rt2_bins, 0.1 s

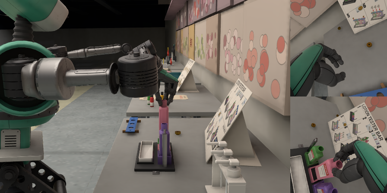R 509 12 1067, 1 0 -100, 92 40 1, 14, tips 15 32 124, 24 60 125, 6 61 125, -10 43 56, -22 42 51. L 585 408 1062, -1 0 -100, -98 21 1, 18, tips 15 -30 124, 24 -63 125, 6 -63 125, -10 -40 66, -22 -39 59. Base. Camera 69 -1091 1297, 31 93 -17, 95 -32 -1

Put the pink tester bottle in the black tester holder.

0 128 128 123 128 128 128 255 128 127 129 128 128 128 128 128 128 128 128 128 128 128 128 128 128 128 128 128 128 208 128 128 128 128 128 128 128 128 128 128 128 128 128 128 128 128 128 128
